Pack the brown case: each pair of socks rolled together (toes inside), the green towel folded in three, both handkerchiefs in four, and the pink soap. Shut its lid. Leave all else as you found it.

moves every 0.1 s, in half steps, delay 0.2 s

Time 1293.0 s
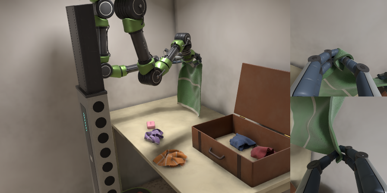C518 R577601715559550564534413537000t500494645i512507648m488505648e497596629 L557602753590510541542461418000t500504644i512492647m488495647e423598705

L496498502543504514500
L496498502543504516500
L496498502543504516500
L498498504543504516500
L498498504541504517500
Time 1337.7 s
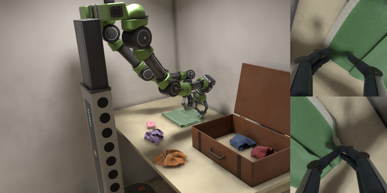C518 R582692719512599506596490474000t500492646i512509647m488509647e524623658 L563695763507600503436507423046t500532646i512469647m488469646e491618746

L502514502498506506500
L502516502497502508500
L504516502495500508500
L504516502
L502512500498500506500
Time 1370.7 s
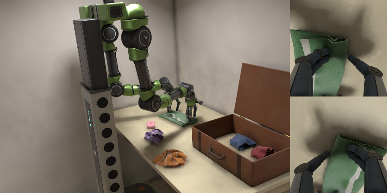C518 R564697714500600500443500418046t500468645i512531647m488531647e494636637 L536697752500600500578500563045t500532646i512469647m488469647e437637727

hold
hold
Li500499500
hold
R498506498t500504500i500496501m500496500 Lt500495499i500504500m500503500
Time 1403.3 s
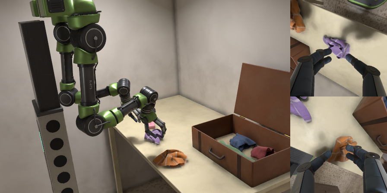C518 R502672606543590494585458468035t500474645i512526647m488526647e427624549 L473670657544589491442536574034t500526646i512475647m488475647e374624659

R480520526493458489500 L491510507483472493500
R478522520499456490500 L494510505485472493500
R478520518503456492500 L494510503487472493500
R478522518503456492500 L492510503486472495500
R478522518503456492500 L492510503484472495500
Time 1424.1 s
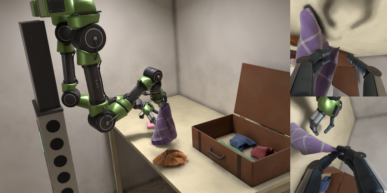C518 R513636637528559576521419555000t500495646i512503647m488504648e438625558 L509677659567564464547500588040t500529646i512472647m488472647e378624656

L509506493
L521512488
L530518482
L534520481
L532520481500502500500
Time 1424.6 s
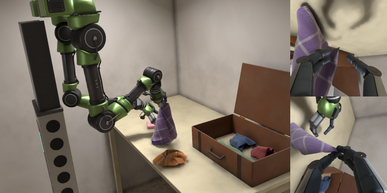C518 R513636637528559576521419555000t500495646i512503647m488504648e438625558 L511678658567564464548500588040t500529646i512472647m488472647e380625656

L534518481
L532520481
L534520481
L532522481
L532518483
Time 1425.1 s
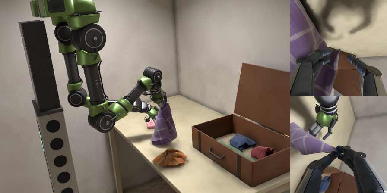C518 R513636637528559576521419555000t500495646i512503647m488504648e438625558 L519683654567564463548500588040t500529646i512472647m488472647e389625657

L521514486
hold
hold
hold
hold
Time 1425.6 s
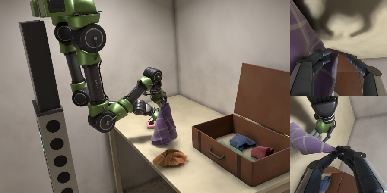C518 R514636637528559576521419555000t500495646i512503647m488504648e438625558 L523686651567564463548500588040t500529646i512472647m488472647e394625657

Lt500494500i500505500m500506500
hold
Lt500494500i500505500
Lt500494500i500505500m500506500
Lt500494500i500505500m500506500
Lt500494500i500505500m500506500
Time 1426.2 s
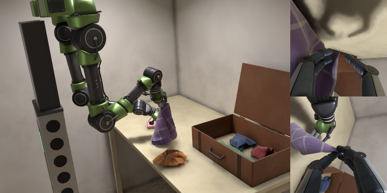C518 R513636637528559576521419555000t500495646i512503647m488504648e438625558 L523686652567564463548500588027t500522646i512478647m488478647e394625657

Lt500494500i500505500m500506500
Lt500494500i500505500m500506500
Lt500494500i500505500m500506500
Lt500494500i500506500m500506500
Lt500494500i500506500m500506500
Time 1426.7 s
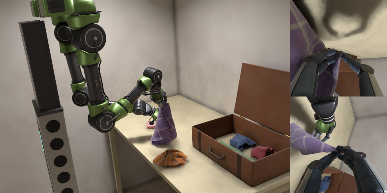C518 R513636637528559576521419555000t500495646i512503647m488504648e438625558 L523686652567564463548500588011t500514646i512484647m488486647e394625657

Lt500494500i500506500m500506500
Lt500494500i500506500m500506500
Lt500494500i500506500m500506500
Li500506499m500507499
Lt500497498i500507499
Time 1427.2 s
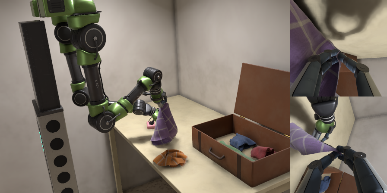C518 R513636637528559576521419555000t500495646i512503647m488504648e438625558 L523686652567564463548500588000t500506647i512493647m488493648e394625657

Lt500491496i500506497m500508496
Lt500484492i500511495m500513494
Lt500478488i500515492m500517491
hold
hold
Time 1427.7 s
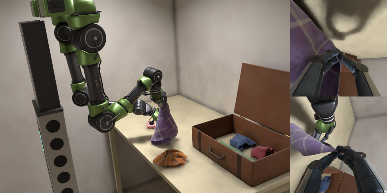C518 R513636637528559576521419555000t500495646i512503647m488504648e438625558 L523686652567564463548500588000t500505646i512495647m488495648e394625657

hold
hold
hold
hold
hold
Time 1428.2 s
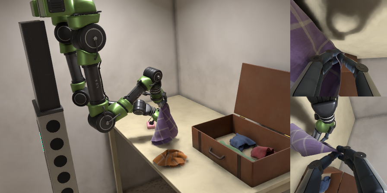C518 R513636637528559576521419555000t500495646i512503647m488504648e438625558 L523686652567564463548500588000t500505646i512495647m488495648e394625657

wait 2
R502498500493490493500 L493492517504500504500
R506500500487480487500 L485484533505500508500
R510500499481472482500 L478476546509502513500
R510500499480468480500 L476472548509502515500
R510500499478468480500 L474470548509504515500
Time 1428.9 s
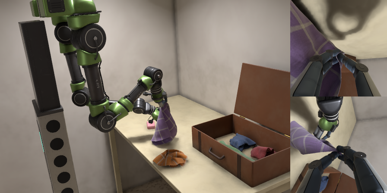C518 R514636637525562574512422561000t500495646i512503647m488504648e439625560 L522684656565568465548500588000t500504646i512495647m488495648e393625657

R510500499478468480500 L474468544509504515500
R510500499478468480500 L474466542511504515500
R510500499480468480500 L477462540511502515500
R510500499480468480500 L477460538511502515500
R510500499480468480500 L477460536509502515500
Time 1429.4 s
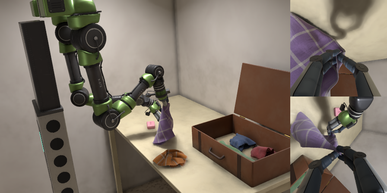C518 R517637636518570569486432572000t500495646i512503647m488504648e443625563 L516678665556576468551499586000t500504646i512495647m488495648e391625657

R510500499478468480500 L477458534509504515500
R510498499478468480500 L477456532509504517500
R510498499478468480500 L477454530511502517500
R510500499480468480500 L480452528511502515500
R508500499480468480500 L480452526511502515500
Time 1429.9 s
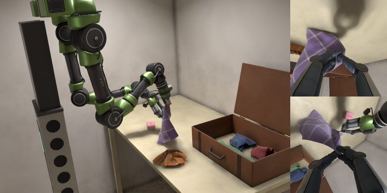C518 R519637636513578562461447575000t500495646i512503647m488504648e446624566 L512670672547584472552499585000t500504646i512495647m488495648e391625658

R508500497480468480500 L480450524509502515500
R510500499480468480500 L480448522509502515500
R510500499480468480500 L480448520509504515500
R510500499478468480500 L482446519511504517500
R510500499478468478500 L483446515511504517500
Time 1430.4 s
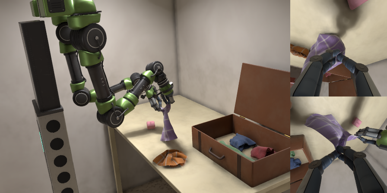C518 R521638636511584553438464570000t500495646i512503647m488504648e447624567 L508660678537590477554499584000t500504646i512496647m488495648e394625658

R508500499480468478500 L485444513511502515500
R508502499480468480500 L483444511509502515500
R508502499480468480500 L485440509509502515500
R508500499478468480500 L486438505509502515500
R508500499480468480500 L486438501511504517500
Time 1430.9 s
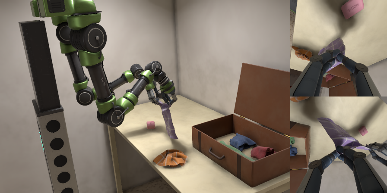C518 R524638636512590542420484557000t500495646i512503647m488504648e447624568 L504649681527595483555499583000t500504646i512496647m488495648e400624659

R508500499480470480500 L488440499509504515500
R506500499485478487500 L490458499507502511500
R502500498493488491500 L494476500t500481490
hold
R498498500 L498496500500500502500
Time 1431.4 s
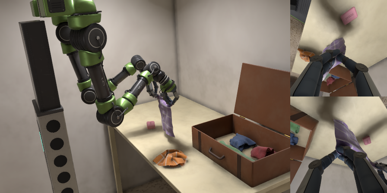C518 R525639636515593534410499543000t500495646i512503647m488504648e447624568 L502639681518598488557499582000t500504646i512496647m488495648e405624660

hold
hold
hold
hold
hold
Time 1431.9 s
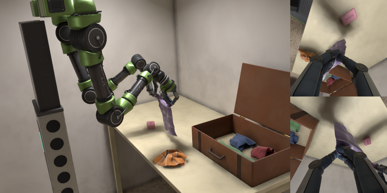C518 R525639636516593534409500542000t500495646i512503647m488504648e446624568 L502639681517598488557500582000t500504646i512496647m488494648e407623660

hold
hold
hold
hold
hold
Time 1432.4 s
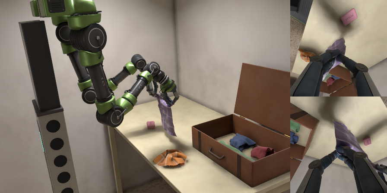C518 R525639636516593534409500542000t500495646i512503647m488504648e446624568 L502639681517598488557500582000t500504646i512496647m488494648e407623660

hold
hold
hold
hold
hold
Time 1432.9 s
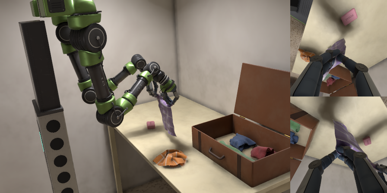C518 R525639636516593534409500542000t500495646i512503647m488504648e446624568 L502639681517598488557500582000t500504646i512496647m488494648e407623660

hold
R493512493 L490512497
R487526489 L484526495
R481538484 L478536494
R479540484 L475538492
R475540484 L471540490
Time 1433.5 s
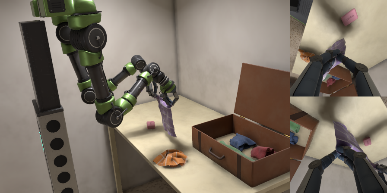C518 R525641635516593534409500542000t500495646i512503647m488504648e444624566 L501641681517598488557500582000t500504646i512496647m488494648e404624660

R471538484 L469538487
R469538483 L469538487
R467538481 L467536485
R467538481 L467536485
R467538481 L467538485
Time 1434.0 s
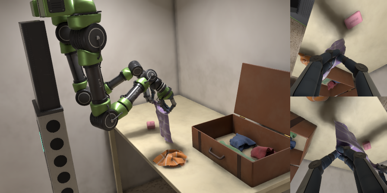C518 R519649632516593534409500542000t500495646i512503647m488504648e438625559 L496649678517598488557500582000t500504646i512496647m488494648e395625658

R467538481 L467538485
R467538483 L467538485
R465538481 L463536483
R463538481 L463536483
R462538479 L459536483
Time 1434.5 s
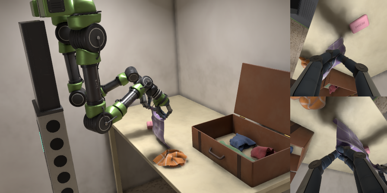C518 R513657629516593534409500542000t500495646i512503647m488504648e432625553 L489657675517598488557500582000t500504646i512496647m488494648e386625657

R462538479 L459536483
R462538479 L459536481
R460538479 L461538481
R462538479 L461538481
R460538479 L461538483
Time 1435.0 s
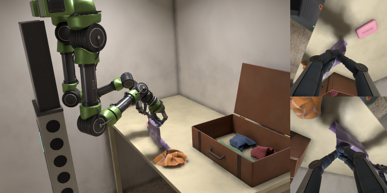C518 R507664625516593534409500542000t500495646i512503647m488504648e428624547 L483664672517598488557500582000t500504646i512496647m488494648e378624656

R462538479 L459536481
R464534479 L461534483
R473526484 L471524488
L483514493
R492506495
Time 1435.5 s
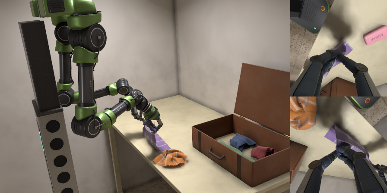C518 R499672621516593534409500542000t500495646i512503647m488504648e424623540 L475672668517598488557500582000t500504646i512496647m488494648e370623656

hold
hold
hold
hold
R508506501498498504500 L510506505500502502500
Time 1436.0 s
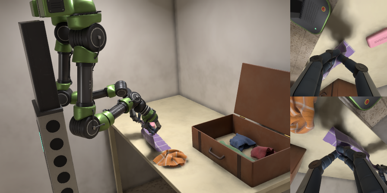C518 R497674620516593534409500542000t500495646i512503647m488504648e423622538 L473674667517598488557500582000t500504646i512496647m488494648e367623656

R516514501495498510500 L522514506498502506500
R524522504495498512500 L531520509495504510500
R526526504493500513500 L535524509495504512500
R528526504493500513500 L537524509495504512500
R526524504493500513500 L535524509495504512500
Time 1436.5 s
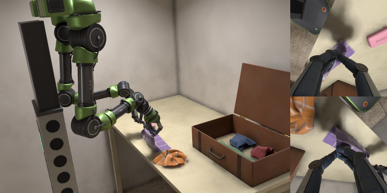C518 R499676621512594533409497541000t500495646i512503647m488504648e424623541 L476676668514598486558503581000t500504646i512496647m488494648e371623656

R526524504495498512500 L533524509495504512500
R526524504495498512500 L533524509495504512500
R526524504495500512500 L534524507497504510500
R526524504495500512500 L534524507497504510500
R522528502495500514500 L530528506495504512500
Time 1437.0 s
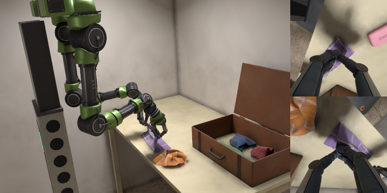C518 R505682622503596528409490541000t500495646i512503647m488504648e429624549 L484682669505598482560511579000t500504646i512496647m488494648e383625657

R518534501493498515500 L526532506495504514500
R516536501493498515500 L522536506495504514500
R514538503493498515500 L522538506495504514500
R514538503493498515500 L520538504493504513500
R516538503495500516500 L520538504493506513500
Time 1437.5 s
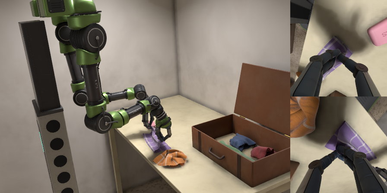C518 R509689623492597524411482541000t500495646i512503647m488504648e436625557 L490689671494598479561520576000t500504646i512496647m488494648e397625658

R516538501495498516500 L520538504495506514500
R514536501495500514500 L520536504495506514500
R510524501495498510500 L514526503
hold
R500504500498500502500
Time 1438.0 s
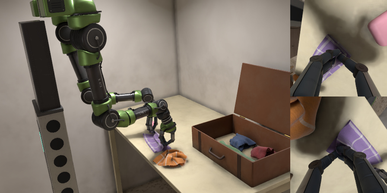C518 R512697623481596520413474541000t500495646i512503647m488504648e443625563 L494697672484595475562530573000t500504646i512496647m488494648e408623660

hold
hold
hold
R490480497 L490480497500506500500
R481462492 L480462496500512500500
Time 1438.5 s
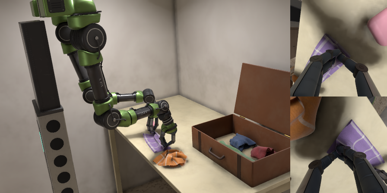C518 R512697623480596519413474542000t500495646i512503647m488504648e444625564 L494697672484595475562530573000t500504646i512496647m488494648e408623660

R471446490 L472448494500516500500
R467442489 L469442491500518500500
R467440489 L469440491500518500500
R467442489 L469442491500518500500
R465448487500494500500 L463448491500518500500
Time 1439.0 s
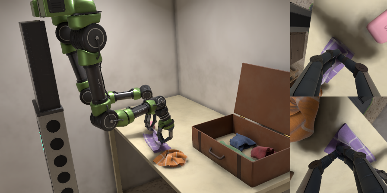C518 R508689622481596519413474542000t500495646i512503647m488504648e440625561 L490689671482595476568530567000t500504646i512496647m488494648e404624659

R461456487500488500500 L455456488500518500500
R457462484500484500500 L449460486500518500500
R455464484500484502500 L445462483500518502500
R455466484500484502500 L445462483500520502500
R457468484500484500500 L447466486500518502500
